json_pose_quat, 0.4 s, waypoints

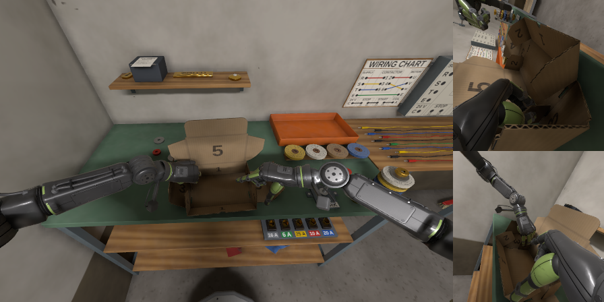R 404 -101 130, 1 54 -84, 42 76 50, 71, tips 15 -12 123, 15 104 124, 6 44 75, -10 40 66, -21 39 60. L 520 113 50, 53 2 -85, -4 100 0, 0, tips 16 -38 124, 25 -50 125, 4 -49 125, -10 -43 56, -22 -42 51. Base. Camera 103 -4 594, 72 -3 -69, -5 -100 0
{"right": {"position": [0.404, -0.101, 0.130], "rotation": [0.056, -0.210, -0.936, -0.278], "gripper": 0.071, "thumb": [0.015, -0.012, 0.123], "index": [0.015, 0.104, 0.124], "middle": [0.006, 0.044, 0.075], "ring": [-0.010, 0.040, 0.066], "little": [-0.021, 0.039, 0.060]}, "left": {"position": [0.520, 0.113, 0.050], "rotation": [0.275, -0.019, 0.961, 0.006], "gripper": 0.000, "thumb": [0.016, -0.038, 0.124], "index": [0.025, -0.050, 0.125], "middle": [0.004, -0.049, 0.125], "ring": [-0.010, -0.043, 0.056], "little": [-0.022, -0.042, 0.051]}, "base": [0.000, 0.000, 0.000]}

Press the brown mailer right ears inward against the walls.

{"right": {"position": [0.404, -0.101, 0.129], "rotation": [0.056, -0.210, -0.936, -0.277], "gripper": 0.061, "thumb": [0.049, 0.011, 0.125], "index": [0.018, 0.119, 0.118], "middle": [0.006, 0.043, 0.090], "ring": [-0.010, 0.039, 0.071], "little": [-0.021, 0.038, 0.061]}, "left": {"position": [0.520, 0.114, 0.044], "rotation": [0.270, -0.019, 0.963, 0.008], "thumb": [0.018, -0.066, 0.111], "index": [0.018, -0.032, 0.116], "middle": [0.005, -0.039, 0.119], "ring": [-0.010, -0.043, 0.055], "little": [-0.022, -0.041, 0.051]}}
